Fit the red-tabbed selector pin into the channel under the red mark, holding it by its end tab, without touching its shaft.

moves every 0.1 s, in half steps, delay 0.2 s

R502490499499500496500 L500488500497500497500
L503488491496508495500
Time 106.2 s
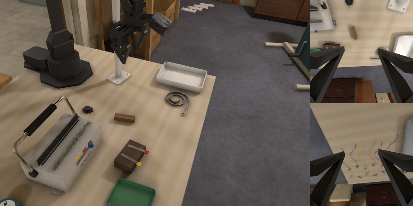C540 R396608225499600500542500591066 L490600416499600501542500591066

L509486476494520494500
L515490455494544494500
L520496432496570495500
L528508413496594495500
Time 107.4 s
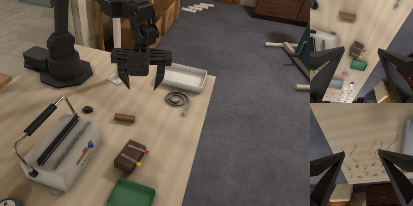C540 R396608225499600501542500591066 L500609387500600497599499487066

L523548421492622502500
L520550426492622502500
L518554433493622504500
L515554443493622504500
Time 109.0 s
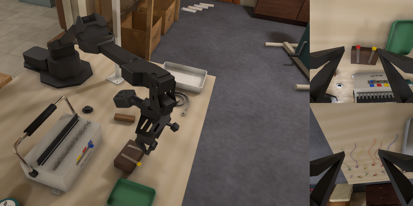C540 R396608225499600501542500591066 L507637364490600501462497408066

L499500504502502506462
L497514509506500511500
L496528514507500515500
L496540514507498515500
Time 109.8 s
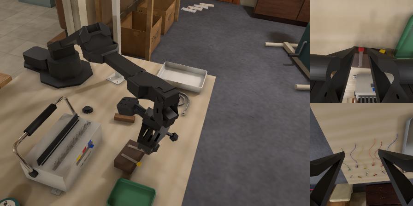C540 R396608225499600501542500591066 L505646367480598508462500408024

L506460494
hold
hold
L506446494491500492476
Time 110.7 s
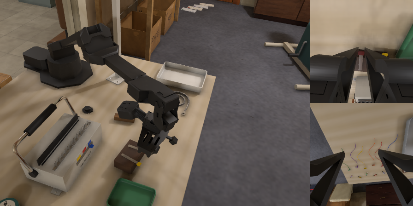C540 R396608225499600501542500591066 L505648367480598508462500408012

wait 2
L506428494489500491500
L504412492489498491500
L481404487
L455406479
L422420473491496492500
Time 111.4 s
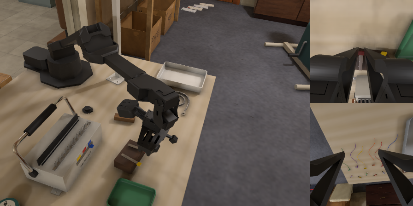C540 R396608225499600501542500591066 L505647367480598508462500407011

L400436465492496494500
L393444463492496496500
L398450459492496496500
L421466456493498498500
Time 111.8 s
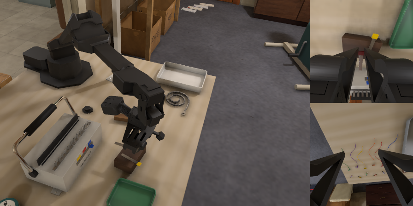C540 R396608225499600501542500591066 L494642364481598508465500406011

L443482455496498499500
L465484459496500499500
L480486464
L489492474
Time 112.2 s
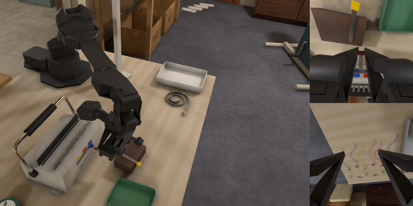C540 R396608225499600501542500591066 L482642359480598507466500406011

L494490483
hold
hold
L494474496494498496500
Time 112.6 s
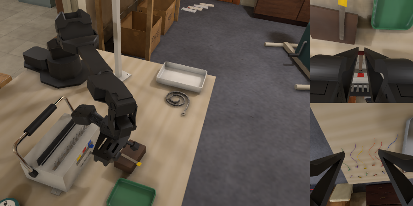C540 R396608225499600501542500591066 L480643356480598508466500406011

L489464497491498492500
L485462499
L486448496
L492444494
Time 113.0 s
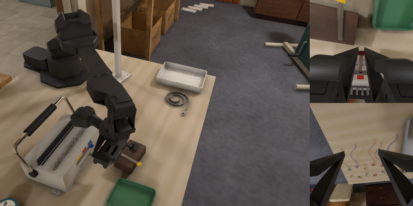C540 R396608225499600501542500591066 L479645356480598509467502406011

hold
hold
hold
L498448492
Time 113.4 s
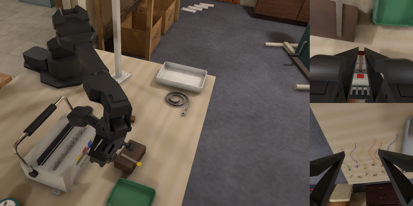C540 R396608225499600501542500591066 L478645357480598508467501406011

L496448493
hold
hold
L499448492
hold
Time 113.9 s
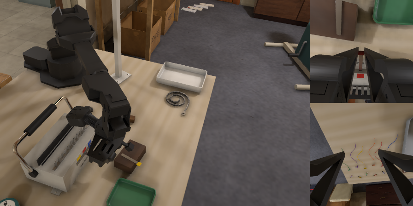C540 R396608225499600501542500591066 L477645357480598508467501406011

L499448492
L498448492
L496446493
L496446493
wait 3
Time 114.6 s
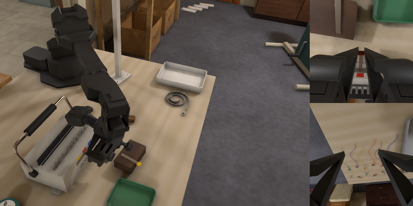C540 R396608225499600501542500591066 L476645357480598508467501406011

L498450492
L493450492
L489450493
L485450494
L484450495
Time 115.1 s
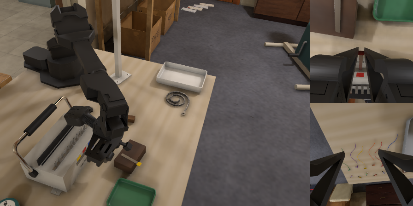C540 R396608225499600501542500591066 L476645357481598508467501406011

L483452493
L483452493491502497500
L483452493
L482452495
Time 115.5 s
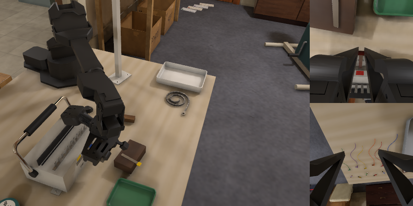C540 R396608225499600501542500591066 L474645358481598508467501406011

L482452495
L482452495
L481454494
L479454494491502497500
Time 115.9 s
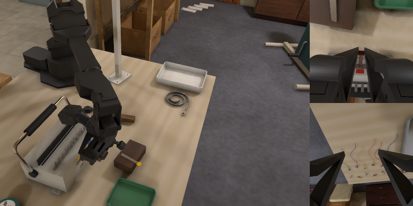C540 R396608225499600501542500591066 L472645358480598509467502406011

L477454495
L475456495491502499500
L475456495
L473456496
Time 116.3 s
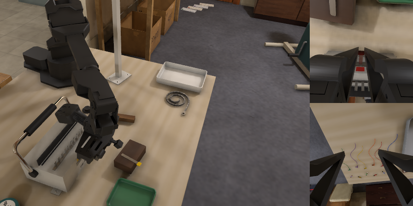C540 R396608225499600501542500591066 L470645359481598509467502406011

L473456496492502501500
L473456496
L473456496
L473458496
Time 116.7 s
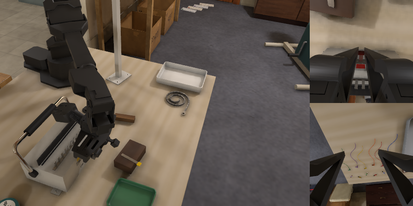C540 R396608225499600501542500591066 L468645360480598509467502406011

L473458496491502499500
L473458496
L473458496
L473458496
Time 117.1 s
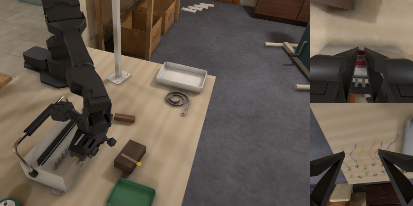C540 R396608225499600501542500591066 L465645361479597509466502406011

L475458495
L479458494
L479458494492502501500
hold
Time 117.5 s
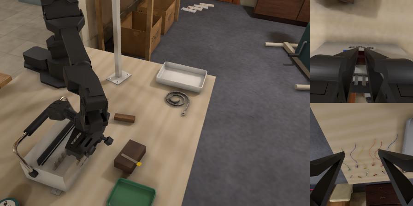C540 R396608225499600501542500591066 L463645361479597509467501406011

hold
L491468490494502500500
L501476489494500502500
L503480489
L503480489
L503480489494500500500
hold
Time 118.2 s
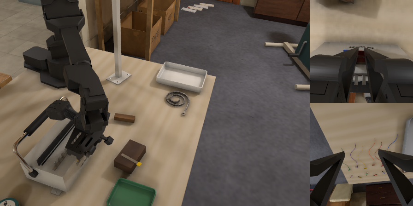C540 R396608225499600501542500591066 L463645361479597508467501406011

L503478495495500497500
hold
hold
hold
L503478495495500497514
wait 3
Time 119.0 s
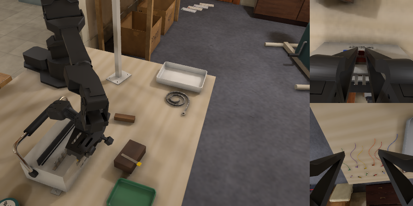C540 R396608225499600501542500591066 L463645361478597509467501406018

hold
L510472492
L519462487
L529444484
L537428486
